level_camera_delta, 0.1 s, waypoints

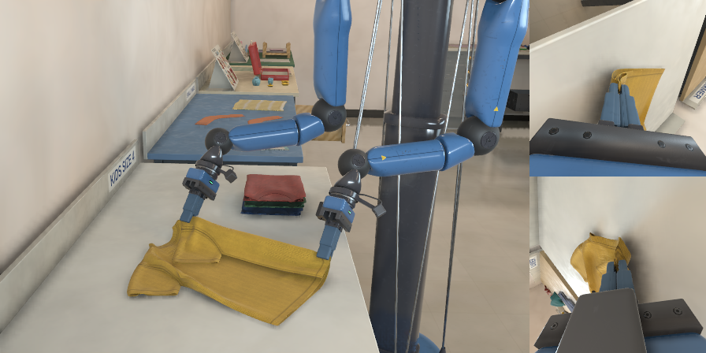R -188 548 1306, -32 77 -55, 39 63 67, 5. L 144 548 1113, -32 78 -54, -39 -63 -68, 4. Base. Camera 605, 1 31 95, 100 -2 0

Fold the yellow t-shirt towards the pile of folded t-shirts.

R511516518505503501495 L511516518499500500498 B500500500
